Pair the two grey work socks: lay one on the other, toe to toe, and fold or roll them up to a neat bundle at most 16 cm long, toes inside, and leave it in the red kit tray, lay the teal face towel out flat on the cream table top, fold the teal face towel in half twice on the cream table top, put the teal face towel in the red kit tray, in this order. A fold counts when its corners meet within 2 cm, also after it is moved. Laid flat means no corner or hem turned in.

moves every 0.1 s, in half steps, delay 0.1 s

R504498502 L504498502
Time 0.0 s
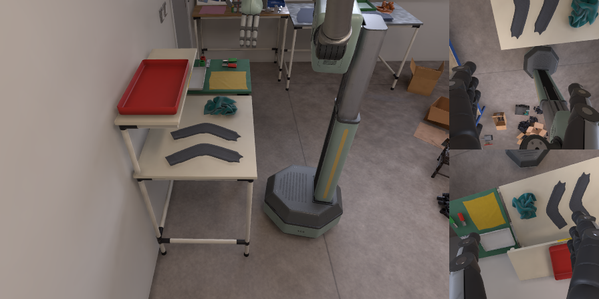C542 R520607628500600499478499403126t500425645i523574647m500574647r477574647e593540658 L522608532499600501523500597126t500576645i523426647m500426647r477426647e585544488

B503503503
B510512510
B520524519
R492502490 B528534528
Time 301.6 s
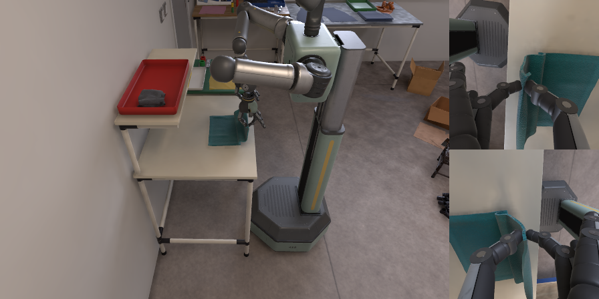C542 R523729612509600499600491500001t500491645i523587641m500509646r477578645e528630678 L523730551500600500400500500000t500508644i523414642m500491644r477422645e496623492

R442498497501500512500 L442500499
R428514499501500510500 L428514499
R423530497501500508500e478510480 L422530499
R425540497 L426542499
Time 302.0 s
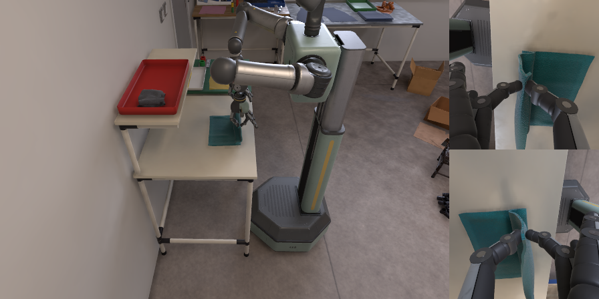C542 R509731612502600500600498500001t500491645i523587641m500509646r477578645e525631675 L509732551501600500400501500000t500508644i523414642m500491644r477422645e496625488

R432546498 L432546498e496526504
R442548497 L442548499e495528509
R450544499e482534478 L450544499e495528509
R456540498 L456540498
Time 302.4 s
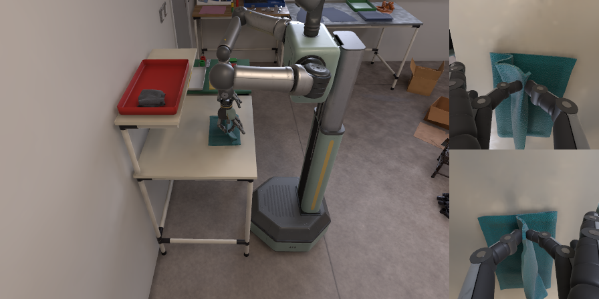C542 R494741612501600500600499500001t500491645i523587641m500509646r477578645e519636670 L494742551501600500400501500000t500508644i523414642m500491644r477422645e495631490

R464536499 L464536499
R474522496 L476524500
R486512497 L486514497
R496504498 L494504499
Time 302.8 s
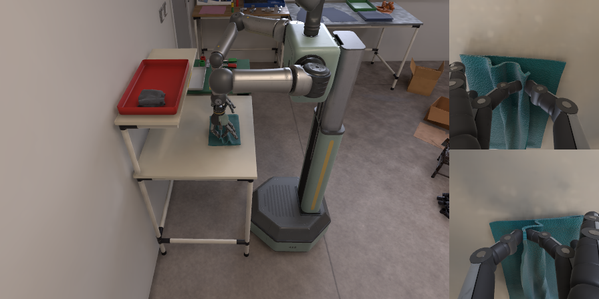C542 R487749612501600500600499500001t500490645i523587641m500509646r477578645e517640667 L487749551501600500400500500000t500508644i523414642m500491644r477422645e495635491

hold
hold
hold
hold
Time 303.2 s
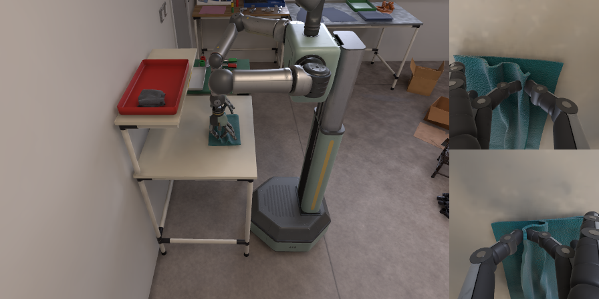C542 R486749612500600500600500500001t500490645i523587641m500509645r477578645e517640667 L486750551500600500400500500000t500508644i523414642m500491644r477422645e495635491

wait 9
Rm500466479
hold
R500498498
R496498498 L498500498
R492498499 L492500499
R486500497 L486500499
R480500498 L480500498
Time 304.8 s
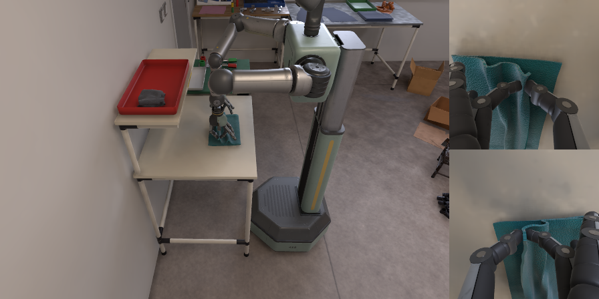C542 R485749612500600500600500500001t500490645i523587641m500509645r477578645e516640666 L485750551500600500400500500000t500508644i523414642m500491644r477422645e495635492

R476500498 L476502498
R476500498 L476502498
R482500498 L482500498
R490500499 L490498499
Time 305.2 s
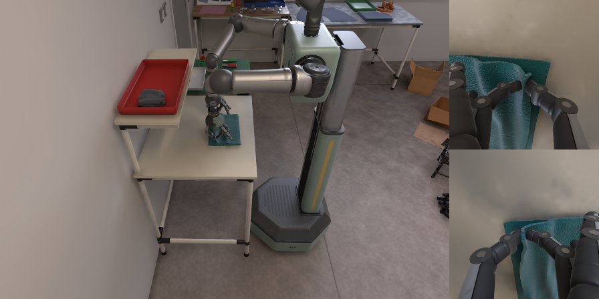C542 R479750612500600500600500500001t500490645i523587641m500509645r477578645e515641664 L480751551500600500400500500000t500508644i523414642m500491644r477422645e495636492

L496498498
hold
hold
hold
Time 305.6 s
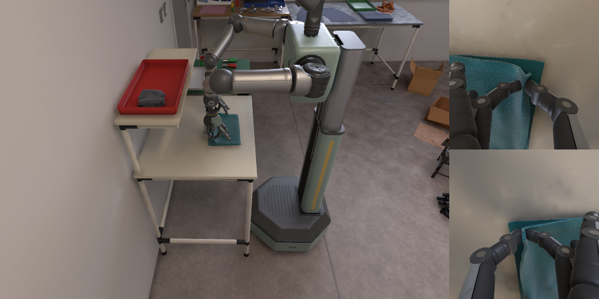C542 R478750612500600500600500500001t500490645i523587641m500509645r477578645e515641664 L478750551500600500400500500000t500508644i523414642m500491644r477422645e495636493

R500498498t500524486i500502498m500468480r500501500 Lt500478487i500499499m500530482r500499500
R498498498t500511493i500504497m500482490r500509496 L500500498t500491494i500494496m500516492r500492496
R496500498t500490499i500512491m500506499r500517491 L496500498t500511499i500491494m500494500r500483491
R496500498t500479500i500512491m500520501r500517489 L494500499t500522500i500490493m500480502r500485491
R494500499t500478500i500511492m500524502r500512492 L494500499t500523501i500492494m500477503r500485490
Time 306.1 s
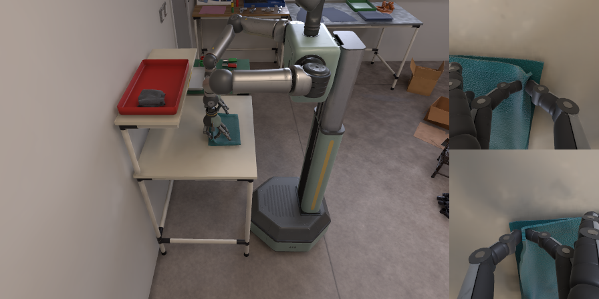C542 R477750612500600500600500500006t500487644i523591639m500510644r477590639e514641663 L478751551500600500400500500006t500513644i523407638m500489644r477410639e495636493

R492498499i500506495m500518502 L494498499i500495496m500482502r500494495
R494490499t500492500m500507501r500505496 L494490499t500508500i500496496m500493500r500494495
R494480499t500498500i500505496r500504496 L494480499i500496496m500499500
R494466499i500505495r500504496 L494468499
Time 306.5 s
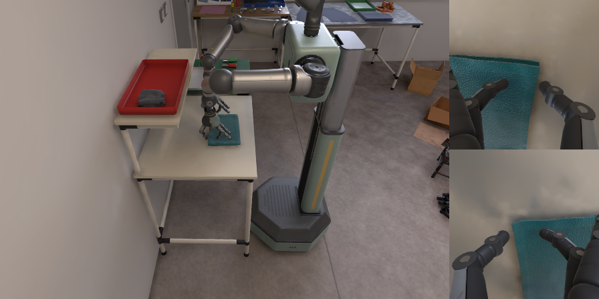C542 R476749612500600500600500500045t500468645i523598633m500530647r477598633e514640663 L476750551500600500400500500045t500532645i523402633m500469646r477403634e495635493

R496458498r500504496 L496460500r500496497
R498462500r500507494 L498464500i500496497
R500474500 L500474498r500496496
R502486498r500504496 L500486498r500497497
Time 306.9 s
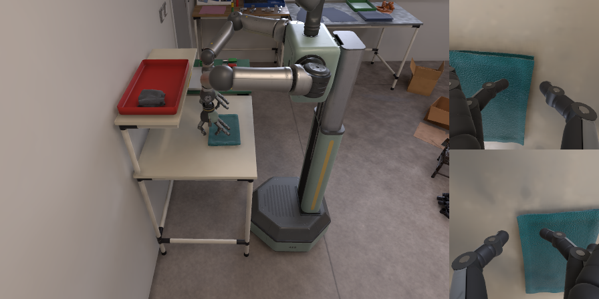C542 R474742612500600500600500500044t500468645i523602629m500530647r477600632e515637664 L475743551500600500400500500044t500532645i523402633m500470647r477400632e495631492

Li500496496
hold
Li500496497
R502498498500498500500t500498500m500501500 L504498498t500502500i500497498m500498500
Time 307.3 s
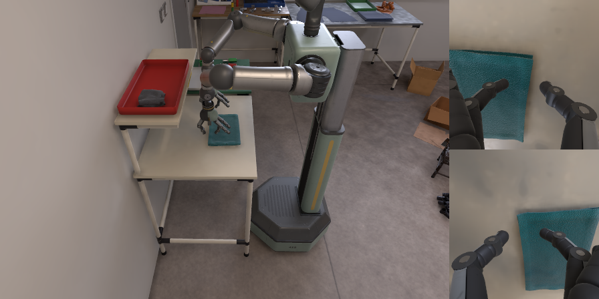C542 R474741612500600500600500500044t500468645i523602629m500530647r477602629e515636664 L474741551500600500400500500044t500532645i523401632m500470647r477398629e495631492

R503498494500488502500t500495500m500505500 L510498497502492502500t500505500i500496497m500494500e500500500
R503498486502476502500t500491500m500508500 L518498498502480504500t500509500i500499499m500491500e501498490
R506500473504458504500t500490500m500510500e484488473 L532498497505466506500t500509500m500491500
R508500461505438506500 L544496496505450508500
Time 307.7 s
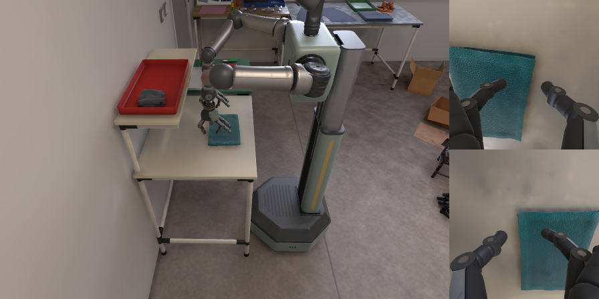C542 R474741610499600501599501513055t500463645i523602629m500535647r477602629e513635661 L477742551498600501401498490056t500537645i523398630m500464647r477398629e496630489

R510496453507424507500 L554492495507438509500
R511498449507416507500t500498500 L562496494509432509500
R511498447507410507500 L564494496509428509500m500499500
R509498447507410507500 L564494498509426509500
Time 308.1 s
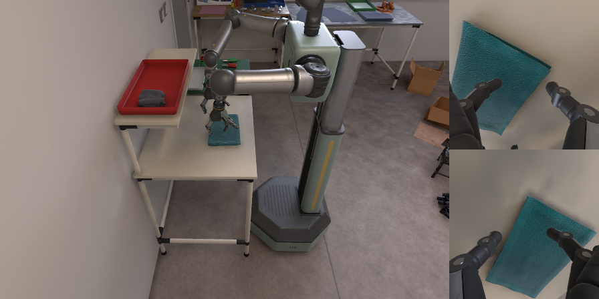C542 R476741600493600503575504566065t500458645i523602629m500541647r477602629e509632654 L488740550491599504416494446064t500542645i523398629m500460647r477398629e496634483

R509498449509412507500 L562496500507428509500e497514514
R510500451507416505500e484482457 L559498505507430509500e497508530
R510502453505430506500 L550500522509436511500e494496563
R506504459505448506500 L538506541509444511500e496492583
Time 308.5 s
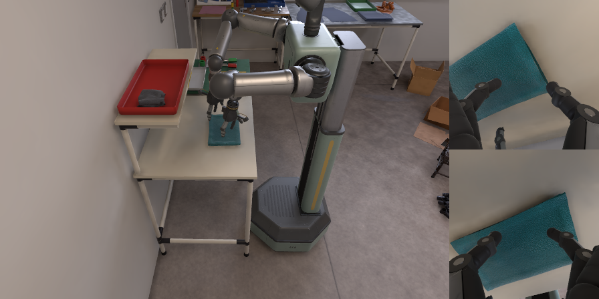C542 R477741589487599501520501598066t500458645i523602629m500541647r477602629e506628645 L501740551481598503456494410065t500542645i523398629m500459647r477398629e495635491

R505508465502468502500 L524512566507454509500e500496608
R503512470500486500500 L512518583507460509500e509496620
R502510474500496500500 L504518586507468509500
R504512478 L505518578507474507500
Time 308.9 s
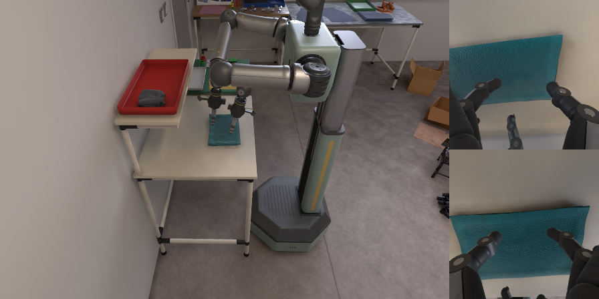C542 R478744581485599500500500600066t500458645i523602629m500541647r477602629e504630639 L505743566473596500488497401065t500542645i523398629m500459647r477398629e497636514

R500504482 L503508556505482506500
R503504488 L503506534504490504500
L503502514502496502500
L502500504
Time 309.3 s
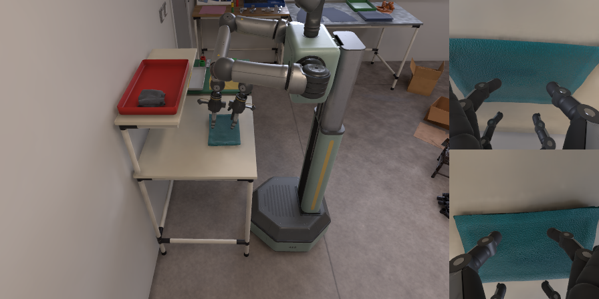C542 R478745579485599500500500600066t500458645i523602629m500541647r477602629e503631637 L505745578470595500500500400065t500542645i523398629m500459647r477398629e499639523

hold
hold
hold
hold
R502504498 L502504496
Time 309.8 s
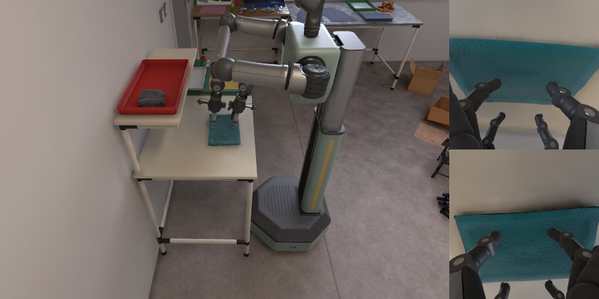C542 R478745579485599500500500600066t500458645i523602629m500541647r477602629e503631637 L505746578470595500500500400065t500542645i523398629m500459647r477398629e499639523

R502512498 L500512496
R502522496 L500522496
R500530496 L500530496
R498534496 L501536494
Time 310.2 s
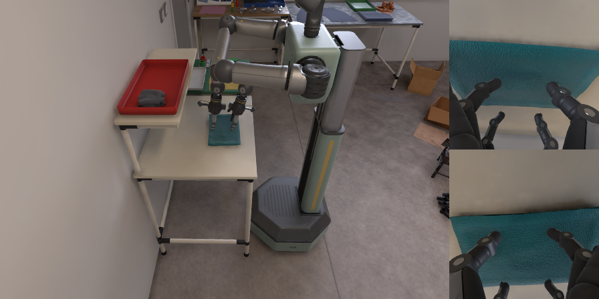C542 R478750578485599500500500600066t500458645i523602629m500541647r477602629e502634635 L504750577470595500500500400065t500542645i523398629m500459647r477398629e499642523

R500534496 L501534494
R502526496 L502526496
R502516498t500502500m500498500 L502516496t500498500m500502500e502506502
Rt500505500m500495500 L502506496502500502500t500495500m500505500
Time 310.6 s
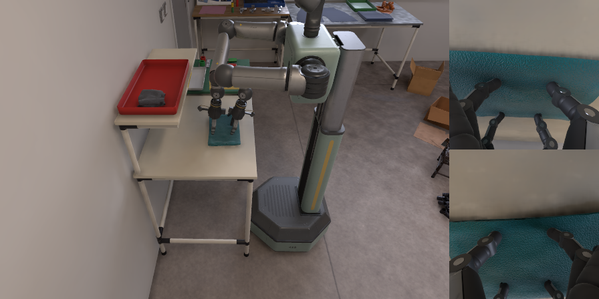C542 R477755578485599500500500600066t500458645i523602629m500541647r477602629e502638634 L504756577470595500500500400065t500542645i523398629m500459646r477398629e499646523

L502504496504500502500
Rt500505500m500495500 L502504498504500500500t500495500m500505500
R500500498502500500500t500505500m500495500 L502504498504502498500t500495500m500505500
Rt500505500m500495500 L502504498504502500500m500505500
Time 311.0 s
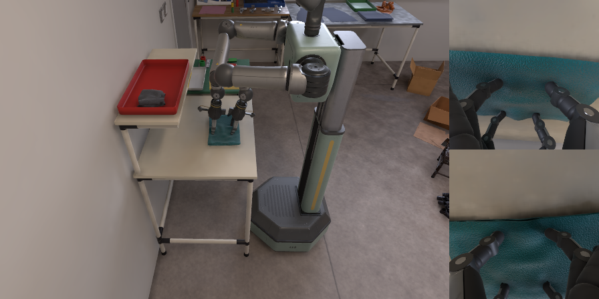C542 R477756578485599501500499600057t500462645i523602629m500537647r477602629e502638633 L504756576469595502499502400059t500539645i523398629m500463646r477398629e498645522

Rt500505500m500495500 L502504498504500500500m500505500
R502500500502500502500t500505500m500495500 L502504498506500499500t500495500m500505500
Rt500505500m500495500 L502506500506502499500m500505500
Rt500505500m500495500 L502506500506502499500m500505500
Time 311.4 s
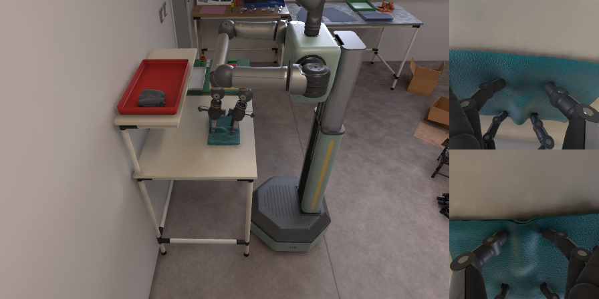C542 R477755578484599502500498600048t500467645i523602629m500532647r477602629e501638632 L504756576469595505499504400053t500538644i523398629m500467646r477398629e498645520

Rt500505500m500494500 L502506500506502499500t500499500m500505500
R502500500502500500500t500505500m500494500 L500506500506502499500t500500501m500505500
Rt500505500m500494500 L500506500508500499500m500505500
Rt500505500m500494500 L502506500508500499500m500505500
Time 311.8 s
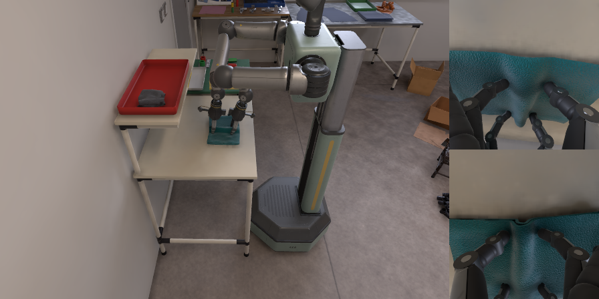C542 R477755578484599503500497600037t500471645i523602629m500526647r477602629e501638632 L504755576469595507498507400049t500538644i523398629m500472646r477398629e497645518

R500502500502500500500t500505500m500494500 L502508500508502499500m500505500
Rt500505500m500494500 L500508500m500505500
R502500500t500505500m500494500 Lm500505500
Rt500505500m500494500 Lm500505500
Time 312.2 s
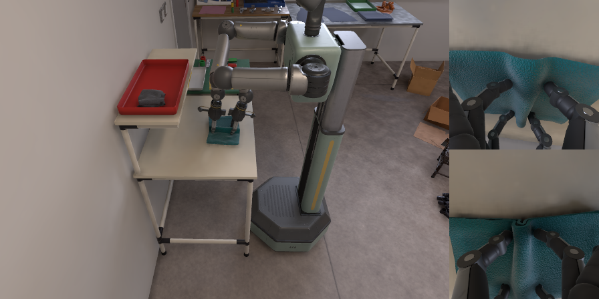C542 R477755578484599503500497600026t500476645i523602629m500520647r477602629e501638631 L504755576469595509497508400044t500538644i523398629m500477647r477398629e497645517

Rt500505500m500494500 Lm500505500
Rt500505500m500494500 Lm500505500
Rt500505500m500494500 Lm500505500
Rt500506500m500494500 Lm500505500
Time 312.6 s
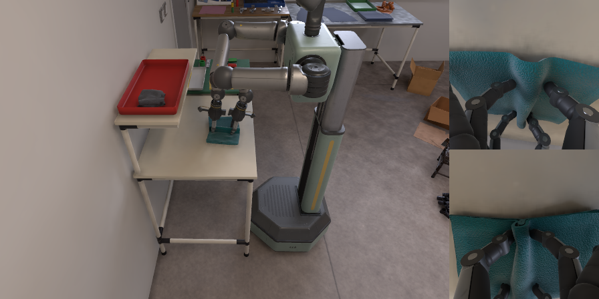C542 R477755578484599503500497600016t500480645i523602629m500514647r477602629e501638631 L504755576469595509497508400039t500538644i523398629m500482647r477398629e497645517

Rt500506500m500493500 Lm500505500
Rt500506499m500493499 Lm500505500
Rt500507500m500492499 Lm500505500
Rt500505498m500492497 Lm500506500
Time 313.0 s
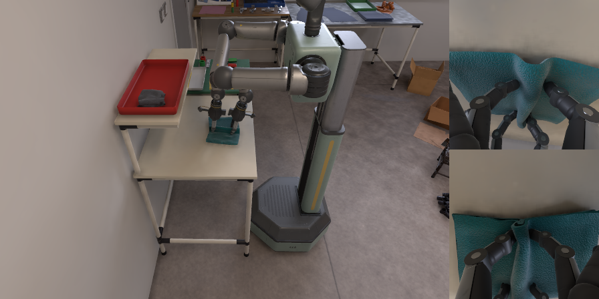C542 R477755578484599503500497600011t500483646i523602629m500511648r477602629e501638631 L504755576469595509497508400034t500538645i523398629m500487647r477398629e497645517

Rt500515494i500499502m500477489r500497503 Lm500506500
Rt500524488i500497503m500465479r500495504 Lm500506500
Rt500527486i500494505m500461474r500494505 Lm500506499
Ri500494505r500494505 Lm500506499
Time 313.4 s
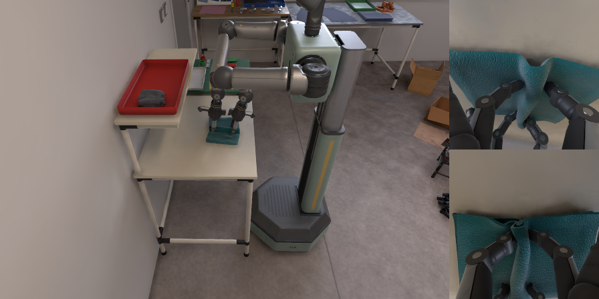C542 R477755578484599503500497600005t500485645i523600632m500509647r477598633e501638631 L504755576469595509497508400027t500538645i523398629m500493647r477398629e497645517

Ri500494505r500494505 Lm500506499
Ri500494505r500493505 Lm500503500
Ri500493505r500493504 Lt500490499i500502502m500512494r500502502
Ri500493504r500493504 Lt500480496i500505504m500524485r500506505
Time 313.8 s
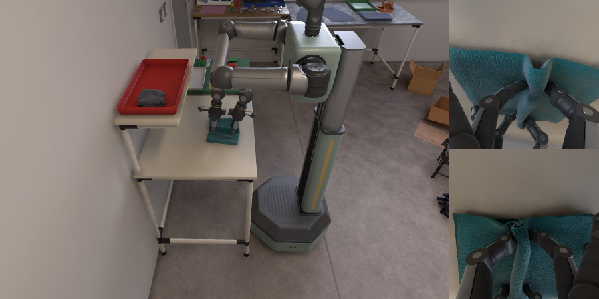C542 R477755578484599503500497600005t500486645i523593637m500509647r477590639e501638631 L504755576469595509497508400021t500538644i523398630m500499646r477398630e497645517

Ri500493504r500493504 Lt500471493i500506505m500532476
Ri500493504r500493504 Lt500475493i500506505m500526481r500506505
Ri500493504r500493504 Li500506505r500506505
Ri500493504r500493503 Lt500478493i500506505m500526481r500507505
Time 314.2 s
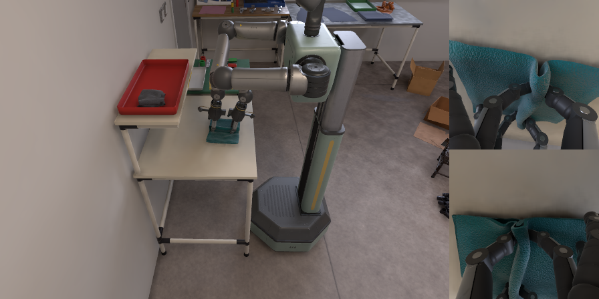C542 R477755578484599503500497600005t500486645i523584642m500509647r477582643e501638631 L504756576469595509497509400006t500530643i523404635m500506642r477405635e497645516

L504506500i500507505r500507505
R502496498i500496501 L506500499t500477493r500506504
R506488497 L508494497r500506504
R510478495i500498500 L512482495i500502501
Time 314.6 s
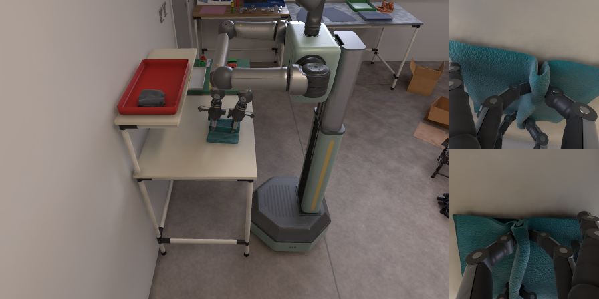C542 R478754577484599503500497600005t500486645i523578645m500509647r477578645e501637631 L504755576469595510497509400005t500529643i523411640m500506642r477412641e497645516

R511468493 L513470493i500502501m500527480
R513462491500500500500 L513464491i500502501
R513464493 L513464491t500477493i500503502
R510474495 L511472493i500504502
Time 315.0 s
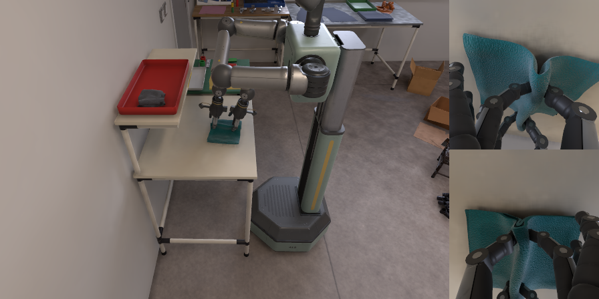C542 R480747576484599503500497600005t500486645i523577645m500509647r477577645e502633632 L507748574470595511497510401005t500529644i523413641m500506643r477415642e496641514

R506484495 L508482495
R504492498 Li500502501
Li500502501
Li500502501
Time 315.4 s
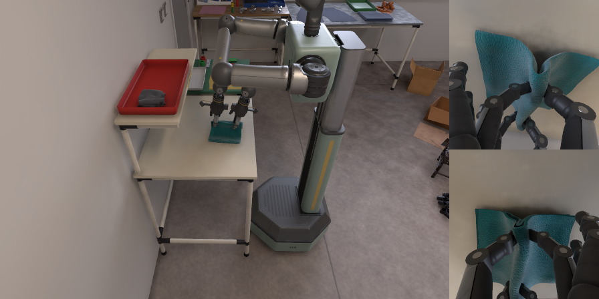C542 R481745576485599503500497600005t500486645i523577645m500509647r477577645e502632632 L508746574470595511497510401005t500529644i523418644m500506643r477415643e496639514

hold
R502496498 L502498500i500502501
R501492494496500500500 L502492496498500500500
R501484488490500501500 L501484492496500498500e500480502
R500472482482500500500 L503472488492500499500i500501500e502470502
R502460474474500500500 L501458484488500499500e502464502
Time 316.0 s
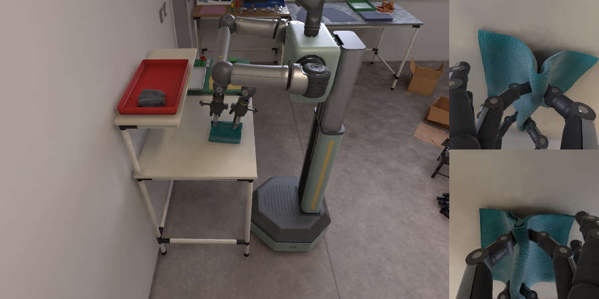C542 R480743574484599498500502600005t500486645i523577645m500508647r477577645e503630636 L507744573470595509497508400005t500529644i523419644m500506643r477415643e497636515

R501444468464498501500 L500444478482498498500i500501500e512432521
R501436466456496500500 L500438476474496498500i500502501e524406544
R502440476454496500500 L501442484470494499500t500476492e531416557
R503456490458496502500m500463476 L502458496472494499500e532446559
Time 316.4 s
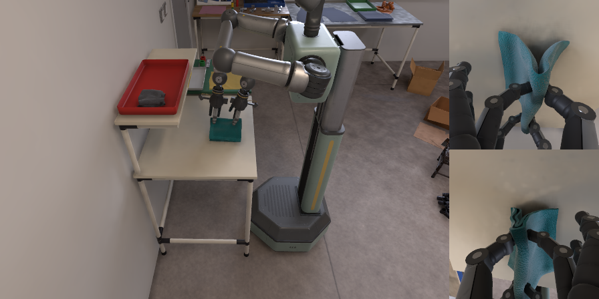C542 R480731566484594471499529596005t500485645i523577645m500508646r477577645e509630654 L507732568471596494498493400005t500530644i523421645m500507643r477415643e501619523

R503480510470496501500 L501480512478494500500e530472560
R500502524480496500500m500464476 L500502524486496499500e528494560
R502522540492498501500 L502522540e519520553
R503534554504500500500 L503532554504500500500e512534543
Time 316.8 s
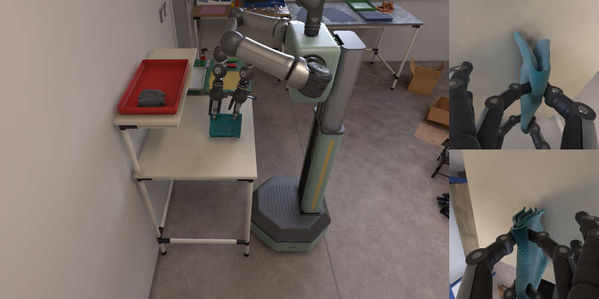C542 R480728570484587453496547588005t500485645i523577645m500507646r477577645e517634667 L507730572473594479502479402005t500530644i523422645m500507642r477415643e507617535

R505536560512502499500 L505536560512504501500e504532526
R506536564518504500500 L508534564518506500500e499532514
R506536564524504500500 L508534566524506500500e488550497
R504534562528504499500 L506532564528508499500e478566480
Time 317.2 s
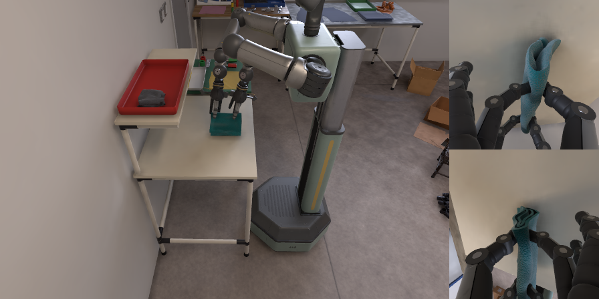C542 R481737584484591462498538592005t500485645i523577645m500508646r477577645e520635670 L508737586473596489499488401005t500530644i523422645m500507643r477415643e507626539

R502536562532506499500 L505534560530508499500e475570468
R503538560536506499500 L505536560534510499500
R503536556538506499500 L507536558534510499500e478578456
R503534552538506499500 L507532552534510499500e481582449
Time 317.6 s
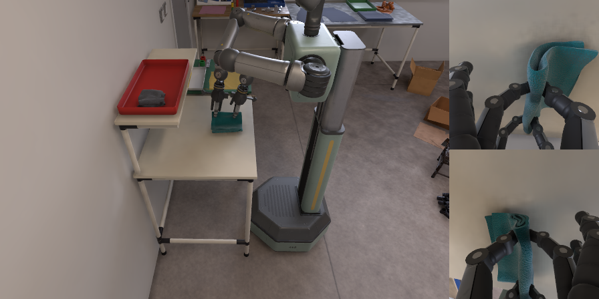C542 R482745598484598485501515599005t500486645i523577645m500508647r477577645e515634664 L509745600474596512492511401005t500529644i523422645m500506643r477415643e502641532

R504528542532506499500m500463475 L506528542530508499500
R503522532526504500500 L505520532524506502500
R502514522518502500500e486518477 L506512524516504501500m500528478
R503508514512502501500e493526491 L505508514510504499500
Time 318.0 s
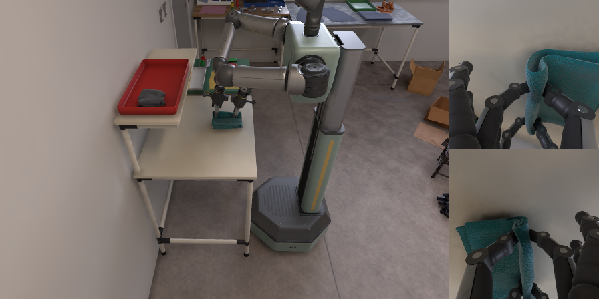C542 R482751607485599507505493600005t500486645i523577645m500509647r477577645e511636657 L509751609474591532488529405005t500529644i523422645m500506644r477415643e500650526

R503502506 L505502506506502499500
R502500500502500500500
hold
L502500498
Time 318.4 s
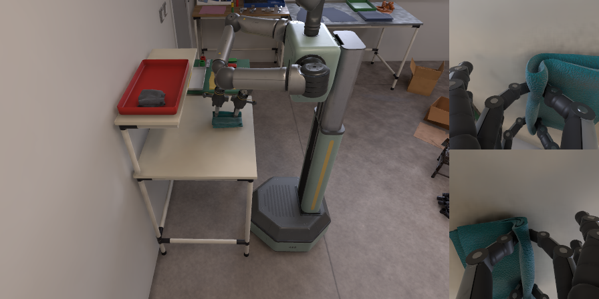C542 R482752609485598511505490599005t500486645i523577645m500509647r477577645e510637657 L509752610475590535487532406005t500529644i523422645m500506644r477415643e500650526

R500496496 L502498498
R499490494 L501492494500500500500
R499482488498500500500 L501484488498500500500
R498468478494500501500 L498470478494498501500
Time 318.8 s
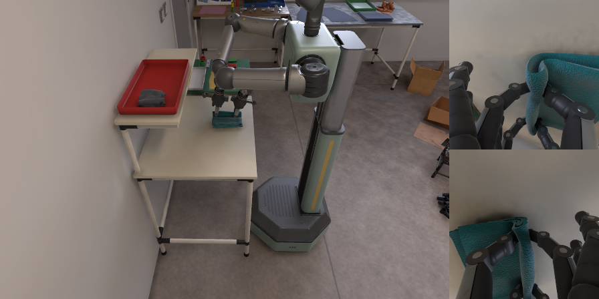C542 R482751608485598511505490599005t500486645i523577645m500509647r477577645e510636657 L509751610475590535487532406005t500528644i523422645m500506644r477415643e500649525

R497456468490500501500 L497456468492498501500
R496442460488498501500 L496442460490496501500
R496430454488498501500 L496432454486496501500e495442486
R495426450488498499500 L495428450486496499500e497438486
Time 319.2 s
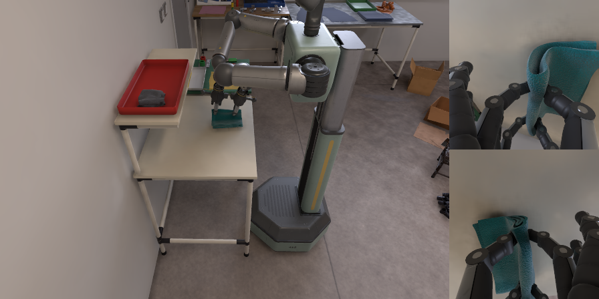C542 R481741601485599503504498600005t500486645i523577645m500509647r477577645e511630658 L508741603474592528489526404005t500529644i523422645m500506644r477415643e498640522

R493424448486498501500 L493424448486496501500e499436484
R497420450486498501500 L495420446486496501500e500434476
R495408448488498501500 L493410450488496501500e508404477
R499402444492498501500 L497404446490496501500e511400465
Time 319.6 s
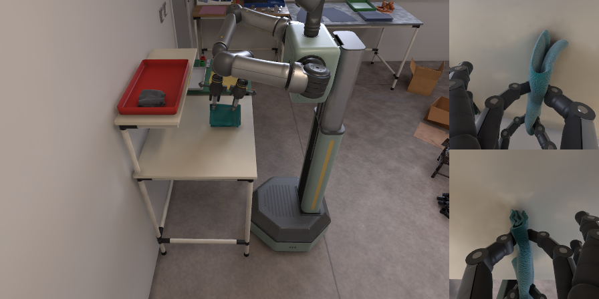C542 R479723590484598493503508600005t500486645i523577645m500508647r477577645e513622658 L506724592473595518491516402005t500529644i523422645m500506643r477415643e499623518

R501398444494498501500 L499396444e522390454
R499388442 L497388442496498502500e526392437
R499386444498500502500 L499386442e536398432
R499382442496500502500e512424459 L499382442e547402423
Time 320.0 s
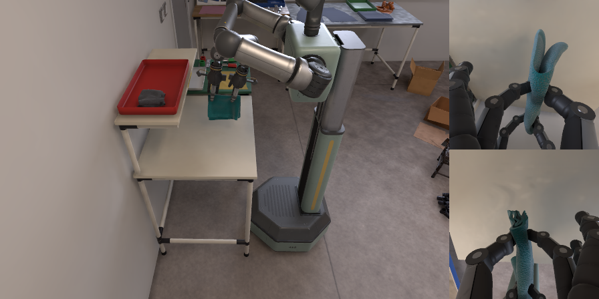C542 R478700578483598489502512599005t500486645i523577645m500508647r477577645e514609651 L506701580472595515492513401005t500529644i523422645m500506643r477415643e505600505

R501384444e522414454 L499382446498500500500e547416419
R501380444498500502500e524420452 L499380444496500502500e555426417
R501382444498500502500e531420449 L499384442e569426417
R501382442496500502500e535424447 L499382444e571436417
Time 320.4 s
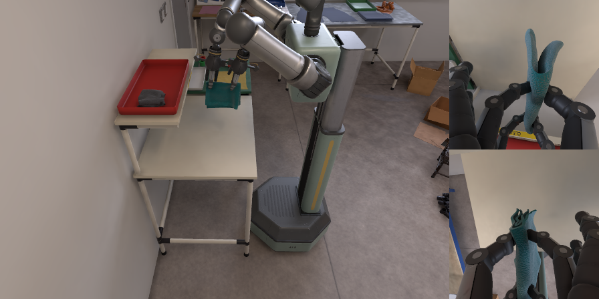C542 R478675566481597487501514599005t500486645i523577645m500508647r477577645e520591641 L505675567470595513492512401005t500529644i523422645m500506643r477415643e518582487

R501384444e533434447 L499382446498498500500e567452424
R497386446496498502500e541434442 L495384446498498502500e580452432
R491392449e541442440 L489392451496498502500e577458447
R476404458496500504500 L476404460496498504500e555472469
